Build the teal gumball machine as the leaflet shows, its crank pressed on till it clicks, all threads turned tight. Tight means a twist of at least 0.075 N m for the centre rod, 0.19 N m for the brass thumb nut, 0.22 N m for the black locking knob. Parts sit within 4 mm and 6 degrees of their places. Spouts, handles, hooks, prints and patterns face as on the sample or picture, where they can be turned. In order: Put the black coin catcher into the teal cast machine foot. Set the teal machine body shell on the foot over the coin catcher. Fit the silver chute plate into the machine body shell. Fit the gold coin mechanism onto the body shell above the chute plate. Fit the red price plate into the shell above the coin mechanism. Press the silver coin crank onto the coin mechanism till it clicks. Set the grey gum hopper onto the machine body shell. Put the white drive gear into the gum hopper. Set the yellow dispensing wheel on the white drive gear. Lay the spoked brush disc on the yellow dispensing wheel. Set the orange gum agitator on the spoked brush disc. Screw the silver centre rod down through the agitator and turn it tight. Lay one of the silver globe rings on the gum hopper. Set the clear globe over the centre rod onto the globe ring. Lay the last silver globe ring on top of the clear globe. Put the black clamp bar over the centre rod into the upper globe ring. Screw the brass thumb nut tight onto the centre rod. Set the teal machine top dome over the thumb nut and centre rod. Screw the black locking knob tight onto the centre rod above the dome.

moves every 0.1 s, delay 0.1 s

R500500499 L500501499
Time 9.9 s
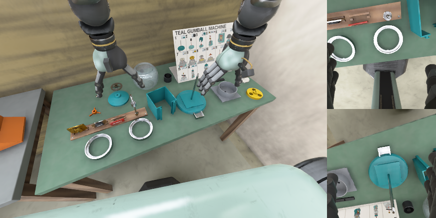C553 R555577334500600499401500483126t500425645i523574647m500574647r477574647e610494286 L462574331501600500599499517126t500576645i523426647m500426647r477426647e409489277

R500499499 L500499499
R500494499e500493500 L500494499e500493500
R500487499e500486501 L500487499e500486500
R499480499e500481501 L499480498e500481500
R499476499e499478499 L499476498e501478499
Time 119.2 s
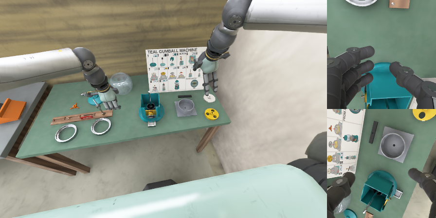C553 R547595371497594534542532415078t500451645i523602629m500547647r477602629e607513305 L430633359500599517486483598022t500521645i523481646m500481647r477481646e388539291

hold
B501509500
B503523500
B504535499
B504536499
B503528500
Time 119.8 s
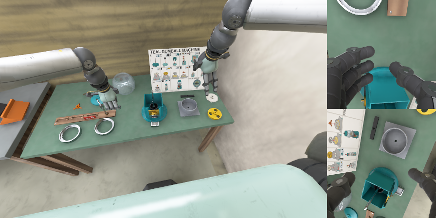C553 R547595371497594534542532415078t500451645i523602629m500547647r477602629e604513305 L430633359500599517486483598022t500521645i523481646m500481647r477481646e386539291

B502512500
hold
hold
hold
hold
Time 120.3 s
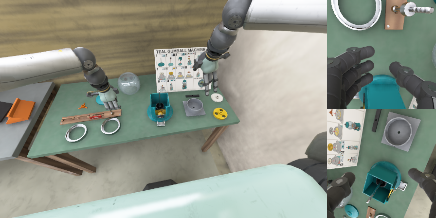C553 R547595371497594534542532415078t500451645i523602629m500547647r477602629e606513305 L430633359500599517487483598022t500521645i523481646m500481647r477481646e387539291

L497501499500500500500
hold
hold
hold
hold
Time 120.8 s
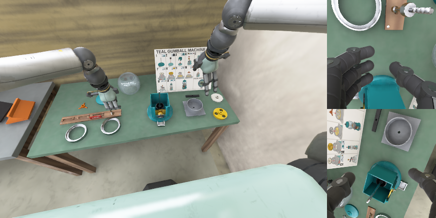C553 R547595371497594534542532415078t500451645i523602629m500547647r477602629e607513305 L430633359500599517487483598022t500521645i523481646m500481647r477481646e388539292

L494504492
L488509485499500500500
L482515476499499500500
L476518470499499500500
L470522467498499500500
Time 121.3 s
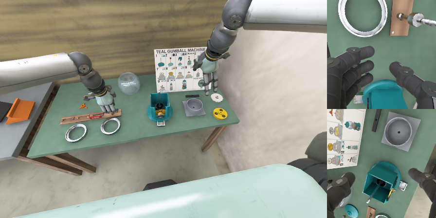C553 R547595371497594534542532415078t500451645i523602629m500547647r477602629e607513305 L424638352499599516486484598022t500521645i523481646m500481647r477481646e380542285

L466524471498499500500
L463525485498499500500
L458527499497498500500
L459524515
L462522526498499500500e512507514
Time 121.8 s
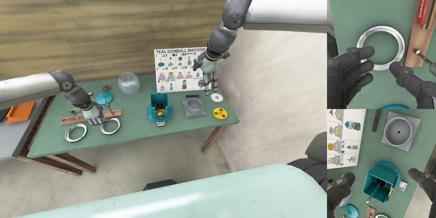C553 R547595371497594534542532415078t500451645i523602629m500547647r477602629e607513305 L404651344499599511483489598022t500521645i523481646m500481647r477481646e373549278

L465519533498499500500
L467516536498499500500
L469516534
L472514532499499501500
L478510524
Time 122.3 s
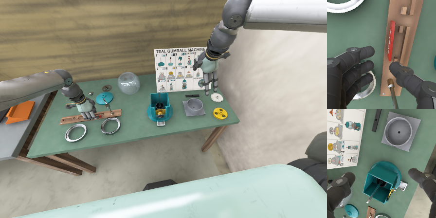C553 R547595371497594534542532415078t500451645i523602629m500547647r477602629e607513305 L385661362500600507482493598022t500521645i523481646m500481647r477481646e389556292

L486506516500499501500
L492503507
hold
hold
hold
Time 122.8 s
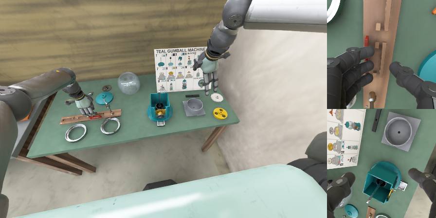C553 R547595371497594534542532415078t500451645i523602629m500547647r477602629e607513305 L380663368499600506481494598022t500521645i523481646m500481647r477481646e396560296

L503503493501499500500
L506506487
L506511485
L506515487500499500500
L504516493
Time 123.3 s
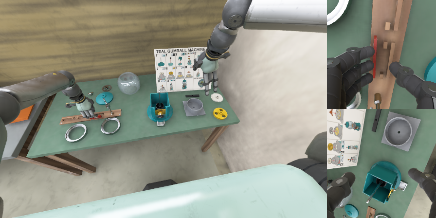C553 R547595371497594534542532415078t500451645i523602629m500547647r477602629e607513305 L382667363498600507480493598022t500521645i523481646m500481647r477481646e390560292

L502515497
L500509499
hold
hold
hold
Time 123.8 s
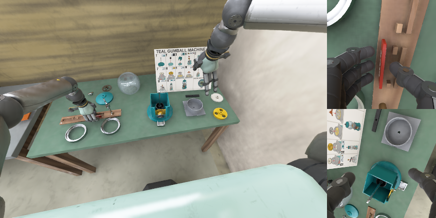C553 R547595371497594534542532415078t500451645i523602629m500547647r477602629e607513305 L382672362498600507479493598022t500521645i523481646m500481647r477481646e391563292

Lt500489500i500510499m500512497r500510499
hold
Li500510498m500512496r500510498
Li500510497m500511496r500510497
Lt500497500i500508498m500510497r500508498
Lt500495499i500507498m500511496r500507498
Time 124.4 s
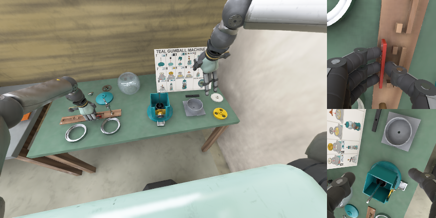C553 R547595371497594534542532415078t500451645i523602629m500547647r477602629e607513305 L382672362498600507479493598002t500512646i523493644m500493644r477492644e391563292

Lt500492498i500509497m500511495r500510497
Lt500488496i500511496m500513493r500511496
Lt500484494i500511495m500513493r500511495
Lt500480492i500511495m500513493r500511494
Lt500476489i500511494m500513493
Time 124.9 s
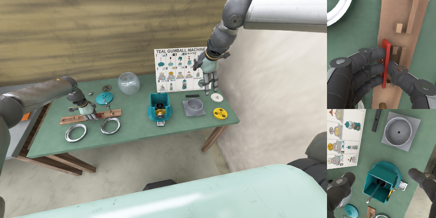C553 R547595371497594534542532415078t500451645i523602629m500547647r477602629e607513305 L382672362498600507479493598000t500514647i523497644m500498643r477497644e391562292

hold
L500499499
L500491499t500494498i500500499m500502499r500500499
L500482498t500490495i500501498m500503497r500500498
L501476497t500487493i500501497m500505496r500501497
L505473496501500500500t500483491i500504497m500508495r500504497
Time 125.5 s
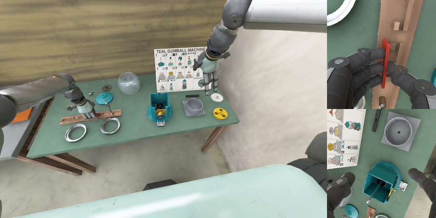C553 R547595371497594534542532415078t500451645i523602629m500547647r477602629e607513305 L382665362498600507479493598000t500513646i523495643m500496643r477495643e387558291

L519478489502501500500t500481489i500506496m500512494r500507496
L533483482503501501500t500479489i500509497m500511495r500510497
L541489477504502501500
L544491476504502500500e487491488
L547492475504502500500t500497500i500503500m500505499r500503500
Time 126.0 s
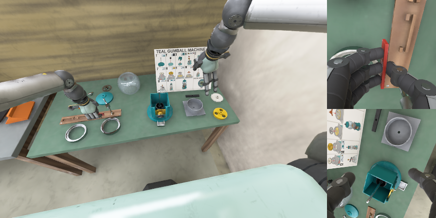C553 R547595371497594534542532415078t500451645i523602629m500547647r477602629e607513305 L400656353498599514482486597000t500512645i523495644m500495643r477495644e377551282

L546493476504502501500t500494500i500506499m500508498r500505499
L545493476504501501500t500492499i500508498m500509498r500507497
L545492476504501500500t500487496i500510496m500510496r500508495
L546492477505502500500t500482494i500510495m500512494r500508495
L547492480505502500500t500478490i500508495m500512493r500508495
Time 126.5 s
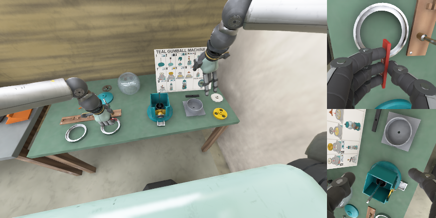C553 R547595371497594534542532415078t500451645i523602629m500547647r477602629e607513305 L425651341497597523485477596000t500515647i523497644m500498643r477497643e377550281

Re500500500 L548492485504502501500e518496519
L548491491504502501500e525496524
L549491498504502500500t500494497i500500499m500502498r500501500e529497526
L550491503505502500500t500491494i500501498m500503496
L548490510505502501500t500488492m500504496r500502499
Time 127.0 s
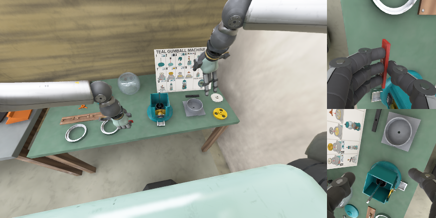C553 R547595371497594534542532415078t500451645i523602629m500547647r477602629e607513305 L452646338497595532489468594000t500514647i523496644m500496643r477496644e391548294

L546490514504501501500t500486492i500504497m500507495r500504498
L545491519505501500500t500482490i500505497m500510495r500506497
L544491521505502500500t500479490i500507498r500507497
L543491522505502501500e543494516
L543490522505502501500
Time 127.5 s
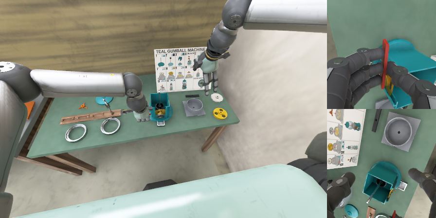C553 R547595371497594534542532415078t500451645i523602629m500547647r477602629e607513305 L478640349497592540492460591000t500513645i523495643m500496642r477496644e414547306

L539491520504501500500
L536492519504501500500
L528494514504501500500
L518496508
L508498504
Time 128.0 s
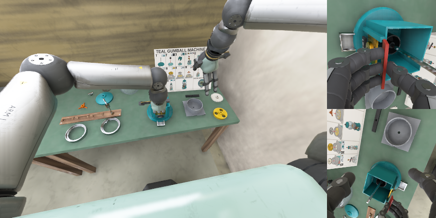C553 R547595371497594534542532415078t500451645i523602629m500547647r477602629e606513305 L495636358497589545494455589000t500513645i523495644m500496642r477496644e431546309

L502500501501501500500
L499500499
hold
L499501499
L499505501499500501500
